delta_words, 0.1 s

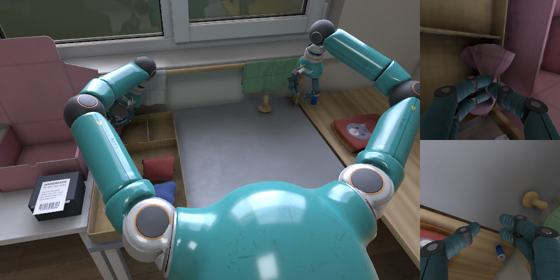R 323 551 892, -2 98 17, -65 -14 75, 26, tips 0 -22 146, 12 21 146, -12 21 147. L -338 623 820, -55 83 -12, -81 -56 -17, 0, tips 0 5 143, 12 -6 145, -12 -6 145. Base. Camera 721, 0 65 76, 100 0 0

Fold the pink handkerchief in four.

R close 1t500500500i500500500m500500500 L right 16 down 3 away 4 tipaway 0t500493497i500506498m500505498
